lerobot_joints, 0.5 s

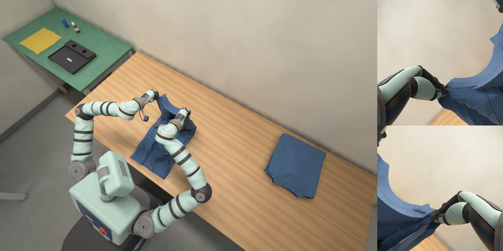R joints 139 61 -68 97 85 -100 97, 681 -94 287, 54 0 -84, 84 0 54, 0, tips 11 40 104, 19 37 104, 2 46 108. L joints 139 62 -69 97 86 -99 96, 682 98 286, 54 0 -84, -84 0 -54, 0, tips 10 -40 104, 18 -36 103, 8 -49 109. Torso joints 39. Base. Camera 331 -331 1048, 36 23 -90, 55 -83 1
{"right_j1.pos": 138.7, "right_j2.pos": 60.6, "right_j3.pos": -67.5, "right_j4.pos": 96.5, "right_j5.pos": 85.4, "right_j6.pos": -100.0, "right_j7.pos": 96.9, "right_grip.pos": 0, "right_thumb_x.pos": 10.5, "right_thumb_y.pos": 39.5, "right_thumb_z.pos": 104.2, "right_index_x.pos": 18.8, "right_index_y.pos": 36.5, "right_index_z.pos": 103.6, "right_middle_x.pos": 1.6, "right_middle_y.pos": 46.2, "right_middle_z.pos": 108.3, "left_j1.pos": 139.3, "left_j2.pos": 61.5, "left_j3.pos": -68.6, "left_j4.pos": 96.8, "left_j5.pos": 85.6, "left_j6.pos": -98.6, "left_j7.pos": 96.4, "left_grip.pos": 0, "left_thumb_x.pos": 10.5, "left_thumb_y.pos": -40.3, "left_thumb_z.pos": 103.7, "left_index_x.pos": 17.5, "left_index_y.pos": -36.4, "left_index_z.pos": 103.4, "left_middle_x.pos": 8.1, "left_middle_y.pos": -48.6, "left_middle_z.pos": 109.5, "t1.pos": 38.7, "forward.pos": 0.0, "left.pos": 0.0, "turn_left.pos": 0.0}

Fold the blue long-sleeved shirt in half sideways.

{"right_j1.pos": 136.6, "right_j2.pos": 56.9, "right_j3.pos": -66.9, "right_j4.pos": 87.6, "right_j5.pos": 80.5, "right_j6.pos": -94.3, "right_j7.pos": 90.0, "right_grip.pos": 0, "right_thumb_x.pos": 14.9, "right_thumb_y.pos": 56.7, "right_thumb_z.pos": 97.1, "right_index_x.pos": 15.5, "right_index_y.pos": 27.6, "right_index_z.pos": 99.5, "right_middle_x.pos": 4.3, "right_middle_y.pos": 33.2, "right_middle_z.pos": 102.2, "left_j1.pos": 137.1, "left_j2.pos": 57.9, "left_j3.pos": -68.0, "left_j4.pos": 88.0, "left_j5.pos": 80.8, "left_j6.pos": -92.9, "left_j7.pos": 89.5, "left_grip.pos": 0, "left_thumb_x.pos": 14.7, "left_thumb_y.pos": -55.3, "left_thumb_z.pos": 97.2, "left_index_x.pos": 16.0, "left_index_y.pos": -28.2, "left_index_z.pos": 99.4, "left_middle_x.pos": 4.4, "left_middle_y.pos": -32.6, "left_middle_z.pos": 101.4, "t1.pos": 38.8, "forward.pos": -37.1, "left.pos": -1.2, "turn_left.pos": 0.0}
